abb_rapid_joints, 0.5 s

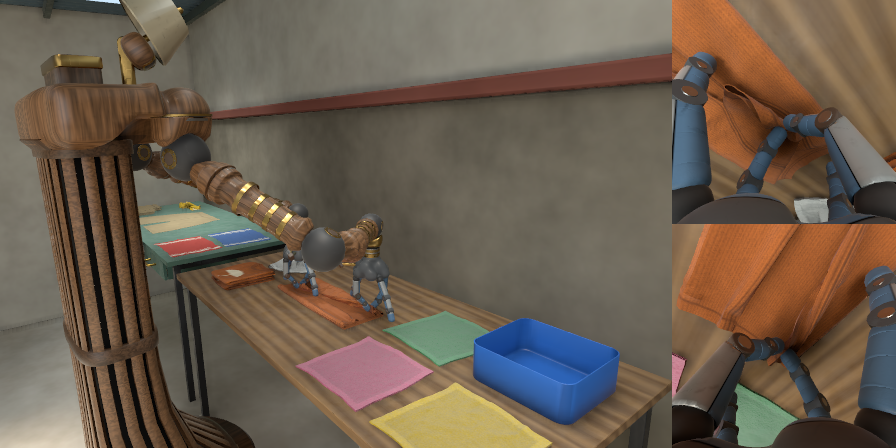R joints 68 60 -97 100 60 -90 48, 620 -379 35, -3 0 -100, 97 -23 -3, 0, tips 0 -13 177, 128 0 171, 0 7 174, -126 0 172. L joints 23 67 -103 100 66 -83 76, 566 -34 39, -3 0 -100, -100 9 3, 0, tips 0 12 176, 116 0 177, 0 -8 173, -116 0 177. Torso joints 380. Base. Camera -379 -1419 649, 62 75 -22, 77 -64 -4
T_ROB_R: MoveAbsJ [67.6,60.1,-97.4,99.5,60.2,-89.6,47.5], vmax, fine, tool0;
T_ROB_R: g_MoveTo 0.3;
T_ROB_R: Set_thumb [0.0,-12.8,177.3];
T_ROB_R: Set_index [127.8,-0.1,170.9];
T_ROB_R: Set_middle [0.1,7.1,174.2];
T_ROB_R: Set_ring [-126.2,0.0,171.9];
T_ROB_L: MoveAbsJ [22.8,66.8,-102.7,99.6,66.3,-82.8,75.7], vmax, fine, tool0;
T_ROB_L: g_MoveTo 0.3;
T_ROB_L: Set_thumb [0.0,12.2,175.5];
T_ROB_L: Set_index [115.7,0.0,177.2];
T_ROB_L: Set_middle [0.0,-7.8,172.8];
T_ROB_L: Set_ring [-115.9,0.0,177.3];
Set_torso [380.4];
Set_base [0.0,0.0,0.0];

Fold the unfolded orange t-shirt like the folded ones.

T_ROB_R: MoveAbsJ [66.0,60.5,-96.6,97.4,63.2,-92.4,47.0], vmax, fine, tool0;
T_ROB_R: g_MoveTo 23.7;
T_ROB_R: Set_thumb [0.0,-21.9,178.9];
T_ROB_R: Set_index [145.8,-0.1,157.5];
T_ROB_R: Set_middle [0.0,21.9,179.1];
T_ROB_R: Set_ring [-144.3,0.0,159.4];
T_ROB_L: MoveAbsJ [22.4,66.4,-101.4,97.6,70.3,-84.3,73.4], vmax, fine, tool0;
T_ROB_L: g_MoveTo 20.8;
T_ROB_L: Set_thumb [0.0,21.2,178.8];
T_ROB_L: Set_index [141.8,0.0,161.3];
T_ROB_L: Set_middle [0.0,-21.6,179.2];
T_ROB_L: Set_ring [-138.4,0.0,163.3];
